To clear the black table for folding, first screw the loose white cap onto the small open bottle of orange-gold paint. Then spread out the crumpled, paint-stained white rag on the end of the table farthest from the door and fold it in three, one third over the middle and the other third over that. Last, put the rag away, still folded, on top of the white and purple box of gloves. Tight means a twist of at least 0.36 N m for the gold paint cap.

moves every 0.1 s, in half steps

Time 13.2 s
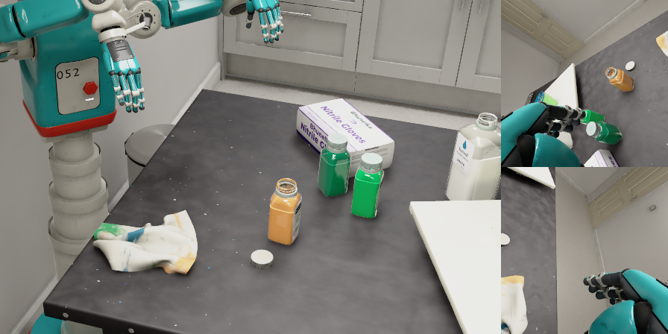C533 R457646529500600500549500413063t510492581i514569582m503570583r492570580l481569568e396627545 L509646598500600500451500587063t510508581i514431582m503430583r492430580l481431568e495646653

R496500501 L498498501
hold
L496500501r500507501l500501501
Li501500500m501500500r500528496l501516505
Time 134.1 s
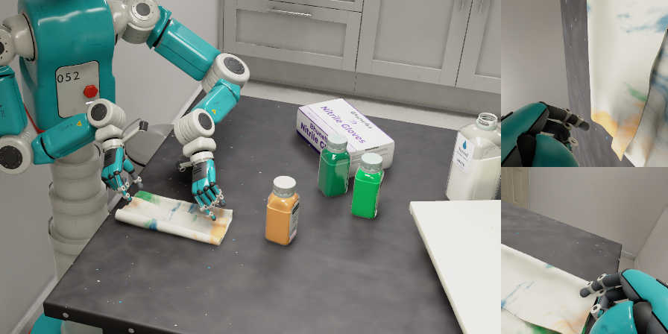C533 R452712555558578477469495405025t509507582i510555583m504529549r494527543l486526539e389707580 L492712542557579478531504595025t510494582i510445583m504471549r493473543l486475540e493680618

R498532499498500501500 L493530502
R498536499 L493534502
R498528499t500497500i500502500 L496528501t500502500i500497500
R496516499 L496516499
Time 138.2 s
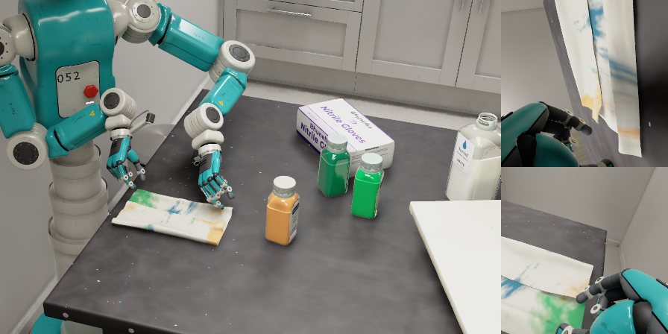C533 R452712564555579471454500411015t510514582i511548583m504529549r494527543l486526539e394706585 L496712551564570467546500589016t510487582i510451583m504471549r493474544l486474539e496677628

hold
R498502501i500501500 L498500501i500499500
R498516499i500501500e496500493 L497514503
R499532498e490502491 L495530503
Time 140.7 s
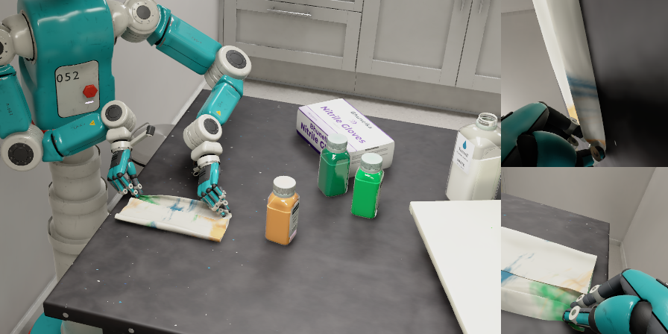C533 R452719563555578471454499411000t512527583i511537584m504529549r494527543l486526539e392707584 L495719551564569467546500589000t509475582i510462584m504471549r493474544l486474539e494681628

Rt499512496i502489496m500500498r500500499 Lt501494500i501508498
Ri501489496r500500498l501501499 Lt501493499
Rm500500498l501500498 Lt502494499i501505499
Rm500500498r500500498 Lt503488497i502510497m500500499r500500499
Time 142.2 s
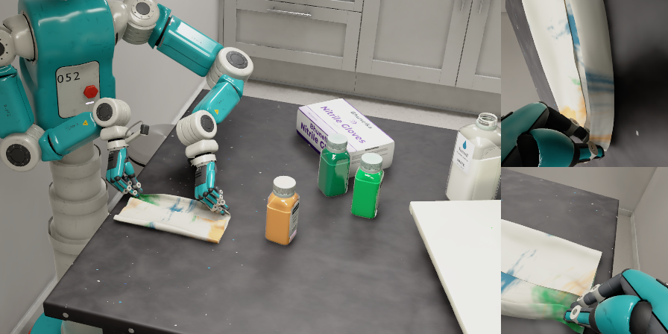C533 R452716562561579494455529415000t511528583i510537584m504529545r494527540l486527536e392707584 L495716549570571487545472585000t509473583i511464584m504471545r493473540l486473536e495677618

R494486484545500487500e505494474 L491484485538500489500
R494488482545500487500e503494472 L491486485534500490500i501510496
R492490481545500487500t499511497e500494467 L491488485532502490500
R492492481545500487500e494492461 L492490483532504490500
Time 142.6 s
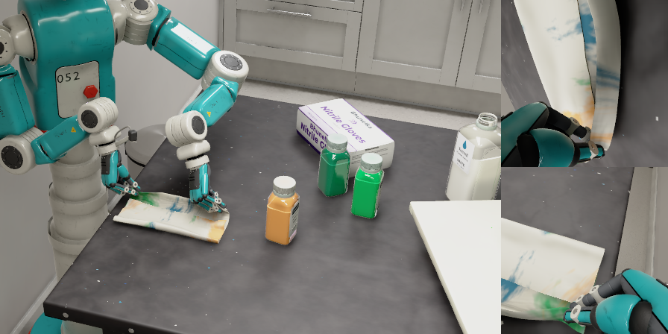C533 R452714558569570519459559430000t511527583i511536584m504529544r494527540l486527536e392706579 L494714547575566504542448574000t509473583i512463584m504471545r493473540l486473536e492674607

R492494481543500486500i501490497e490490458 L490492483532508488500i500511496
R491494479543500486500t500512496e488488460 L490494481533514486500
R490496477542498488500e485488461 L490496481533518484500
R491498477540498488500e485486463 L490496481535522484500
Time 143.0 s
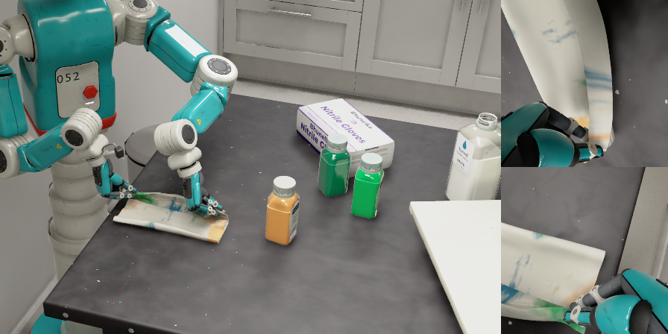C533 R450712554574554539466581452000t511527583i511536584m504529544r494527540l486527536e389704571 L492712543582556512542428555000t508473583i510463584m504471545r493473540l486473536e487672597

R491500477538500489500e486486467 L490498483535526484500
R491502479534500490500e487488470 L489502485534528482500
R492502481529500491500e489488472 L491504485532528481500
R492504483525500492500e488488474 L493504488530528479500
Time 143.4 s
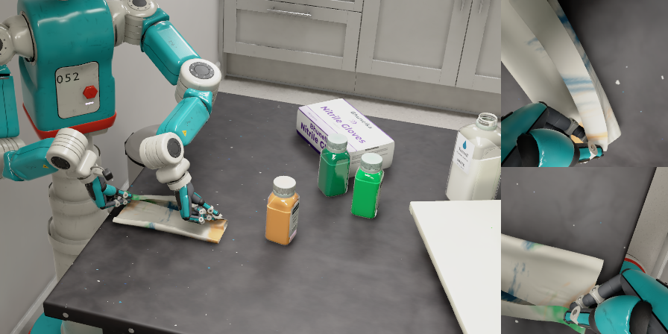C533 R449712549578537550473593474000t511527583i511536584m504529544r494527540l486527536e386701565 L491712538590543507539412527000t508473583i510463584m504471545r493473540l486473536e479670588

R494506484520500493500e490486477 L493504488528528478500
R494506484518500494500 L492506490528526478500
R493506486518500496500 L494506492526524480500
R496504493t499506498i500495498m500500501r500500501l500500501 L497504497516516488500t502493498i501507498m500500501
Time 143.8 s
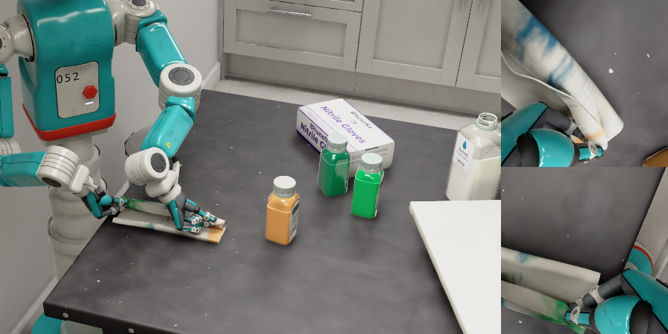C533 R448713546579526555477596488000t511528583i511536584m504529544r494527540l486527536e384699562 L490714535596528496528404501000t508473583i510463584m504471545r493473540l486473536e471670583

Rt499496499i499503499m500500503 L499500502505506495500t501504499i500498499m500501503r500501502l500501502
R499500504500500500500t499489499i499509499m500500504r500500502l500498502 Lt502510499i500492499m500500504r500501503
Rt500487499i500509499l500499502 Lt502511499i500490499m500500503
R499498502t500490499
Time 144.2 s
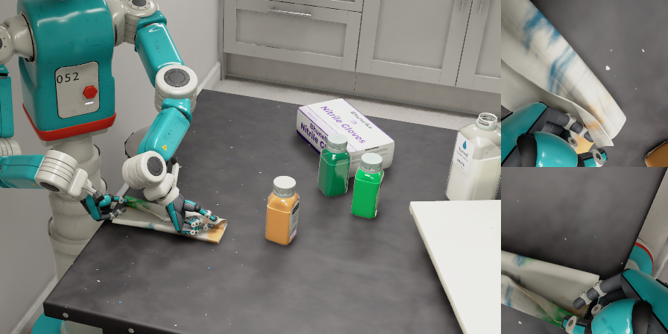C533 R448714545579525555477597489006t510520582i510543583m504529548r494527542l486526538e384699562 L490714535597526494525403498005t510480582i511458583m504471548r494474542l486474538e470671583

Rt500496500m500500501r500499502l500500501 Li499496500r500500501l501500501
Lt500501500
hold
R498500499 L498498501i500501500l500500501
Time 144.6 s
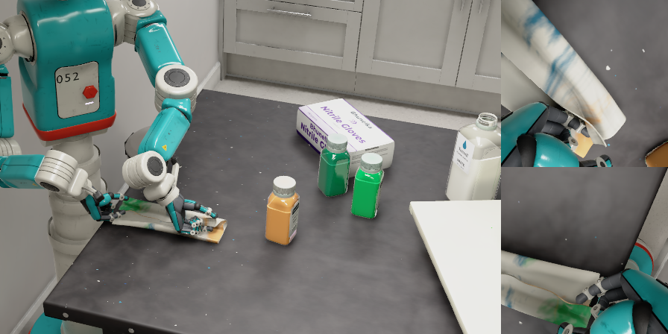C533 R448714545579525555477597489012t510516582i510546583m504529549r494526544l486526539e384699562 L490714535597526495525403498012t510484582i510453583m504471549r494474543l486474539e470671583

R497500497 L496498499
R496498493 L495498495
R496496491 L496496493
R495494486 L495494488
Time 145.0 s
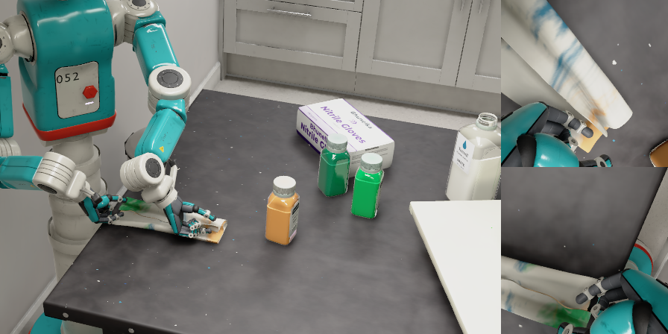C533 R447713543579525555477597489012t510516582i510546583m504529549r494526544l486526539e384699561 L489714532597526495526403498011t510484582i510454583m504471549r494474543l486474540e467671581

R494492484 L493492486
R492488481 L493486486
R492480481 L493478488
R495472488 L494470492
